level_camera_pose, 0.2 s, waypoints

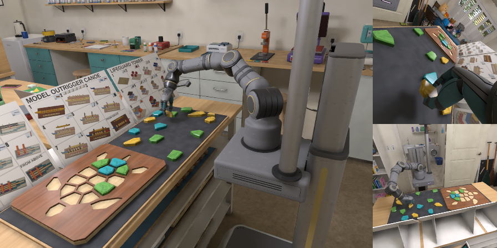R -111 524 1220, 1 100 0, -54 1 -84, 16, tips 13 19 105, 12 58 105, 5 37 54. Base. Camera 589, -2 44 90, 100 4 0
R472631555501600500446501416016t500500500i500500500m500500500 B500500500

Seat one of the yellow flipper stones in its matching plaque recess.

R462627541500600499433500426001t501514497i502486496m500501500
